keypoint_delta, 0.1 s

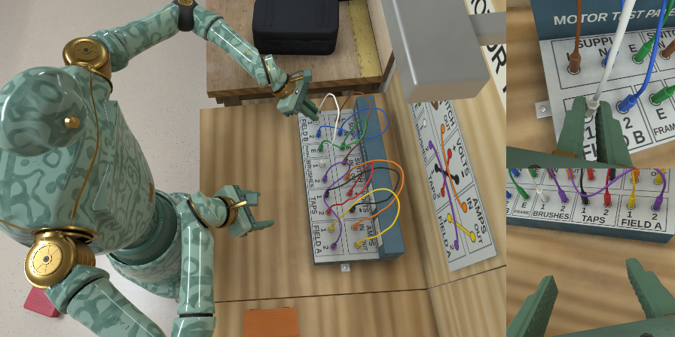R -54 915 277, 57 78 26, 41 1 -91, 70. L 101 1015 597, 66 70 -26, -36 0 -93, 12. Base. Camera 1109, -7 92 39, 100 8 0

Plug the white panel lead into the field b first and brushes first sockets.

L500510500505499511497499489 B500500500
